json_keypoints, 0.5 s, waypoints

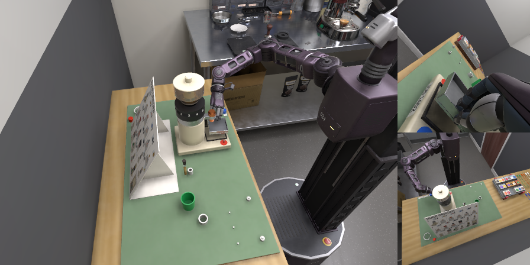R 471 -258 890, 24 29 -93, 6 95 31, 0, tips 12 37 104, 19 46 105, 5 47 105, -8 36 47, -19 35 43. Base. Camera 684 538 1665, -11 -68 -73, -98 18 -2
{"arm": {"points": [441.9, -292.7, 1001.0, 470.3, -267.6, 886.7, 471.6, -248.7, 892.9], "thumb": [12.2, 36.9, 104.1], "index": [19.0, 45.8, 105.2], "middle": [4.8, 46.5, 105.4], "ring": [-8.2, 36.0, 47.0], "little": [-18.6, 35.4, 42.8]}, "base": [0.0, 0.0, 0.000]}

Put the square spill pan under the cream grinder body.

{"arm": {"points": [462.6, -291.2, 990.1, 489.1, -264.2, 875.8, 489.2, -245.2, 882.1], "thumb": [19.8, 72.0, 81.1], "index": [15.9, 26.6, 94.9], "middle": [3.9, 25.8, 92.3], "ring": [-8.3, 35.4, 46.7], "little": [-18.4, 35.5, 42.9]}, "base": [0.0, 0.2, 0.000]}
